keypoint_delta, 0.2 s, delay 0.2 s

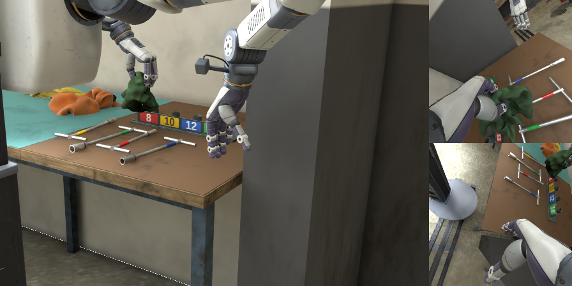R 43 337 1055, 25 92 -29, -56 39 73, 96, tips 15 -12 123, 21 106 124, 4 106 125, -13 107 122, -28 104 102. L -206 287 1481, 1 100 0, -93 1 37, 3, tips 19 -42 123, 21 -60 126, 4 -59 125, -12 -53 122, -28 -55 109. Camera 439, 1 29 96, 100 -3 0

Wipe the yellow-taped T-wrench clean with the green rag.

Rt500500500r500500500 L436503575505499499494499497t498484492i499516494m500504498r500500500l500501500
